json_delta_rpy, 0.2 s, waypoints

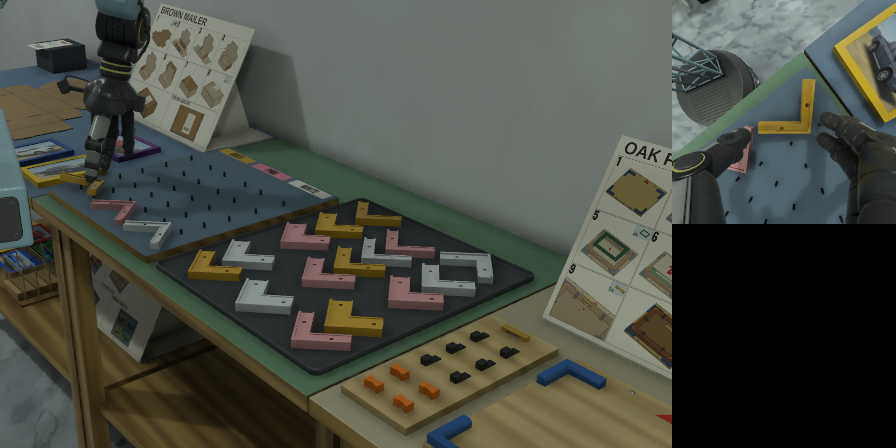R 349 544 77, -26 -6 -96, 37 91 -16, 88, tips 0 -57 176, 30 55 178, 0 55 178, -30 124 157. Base. Camera 117 -1204 693, 36 85 -40, 92 -39 1

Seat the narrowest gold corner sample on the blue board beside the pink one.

{"arm": {"position": {"x": -1.4, "y": 5.6, "z": 0.2}, "rotation": {"roll": -3.2, "pitch": 0.8, "yaw": -13.5}, "thumb": {"thumb_x": 0.0, "thumb_y": -0.4, "thumb_z": 0.0}, "index": {"index_x": 0.0, "index_y": 0.3, "index_z": 0.0}, "middle": {"middle_x": 0.0, "middle_y": 0.3, "middle_z": 0.0}, "ring": {"ring_x": 0.0, "ring_y": 0.1, "ring_z": -0.1}}, "base": {"forward": 0.0, "left": 0.0, "turn_left": 0.1}}
